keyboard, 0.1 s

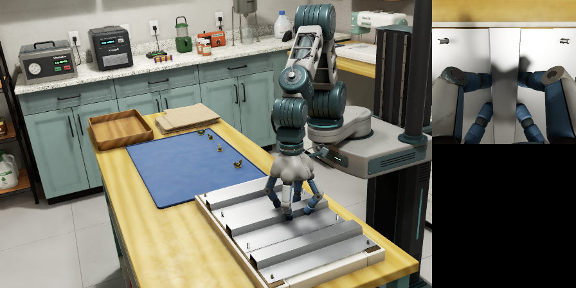R 149 593 982, 0 100 -1, -40 -1 -92, 52, tips 0 -34 156, 37 0 157, 0 37 157, -35 0 157. Base. Camera 650, -3 37 93, 100 9 0

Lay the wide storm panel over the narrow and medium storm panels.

> f1 x15 thumb 0 -14 8 index 21 0 17 middle -1 20 17 ring -20 0 17
